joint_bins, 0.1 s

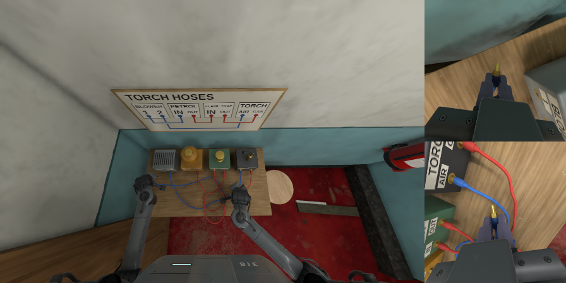R joints -19 16 -46 106 53 -68 52, 260 -147 885, 23 -12 -97, -82 -55 -13, 13. L joints -22 5 3 98 21 -65 37, 311 377 855, 15 25 -96, 85 -53 -1, 13. Torso joints 650. Base. Head 0 69. Camera 216 0 1757, 36 0 -93, 0 -100 0

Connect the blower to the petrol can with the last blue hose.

128 125 121 126 123 135 124 1 123 128 130 133 117 130 122 0 128 128 128 128 128 128
